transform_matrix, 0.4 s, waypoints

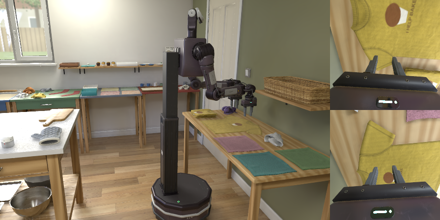R 501 -115 122, 0 0 -100, -100 0 0, 40. L 509 125 122, 0 0 -100, -100 0 0, 40. Base. Camera -531 -1784 676, 20 94 -27, 98 -21 0
right matrix: 0.004 -1.000 0.001 0.501 -1.000 -0.004 -0.003 -0.115 0.003 -0.001 -1.000 0.122; gripper: 0.040
left matrix: 0.000 -1.000 -0.001 0.509 -1.000 0.000 0.001 0.125 -0.001 0.001 -1.000 0.122; gripper: 0.040
base: 0.000 0.000 0.000

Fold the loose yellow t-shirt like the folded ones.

right matrix: 0.005 -1.000 0.001 0.508 -1.000 -0.005 -0.002 -0.116 0.003 -0.001 -1.000 0.043
left matrix: -0.001 -1.000 -0.001 0.514 -1.000 0.001 0.001 0.126 -0.001 0.001 -1.000 0.043
